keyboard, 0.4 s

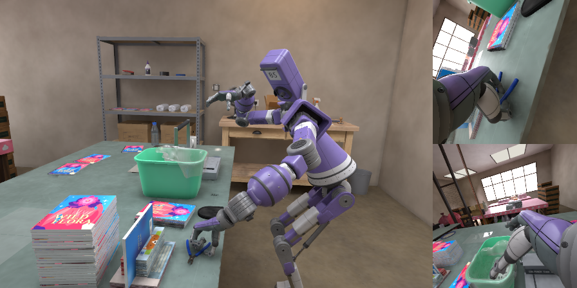R 11 118 1430, -38 61 -70, -93 -25 28, 96, tips 15 -12 123, 21 106 124, 4 106 125, -13 107 122. L -41 549 776, -27 91 -32, 81 4 -59, 10, tips 17 -29 106, 18 -65 108, 6 -43 74, -10 -40 66. Camera 548, 0 22 97, 100 -2 0

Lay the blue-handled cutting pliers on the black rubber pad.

L> x7 thumb 1 -1 0 index 1 5 0
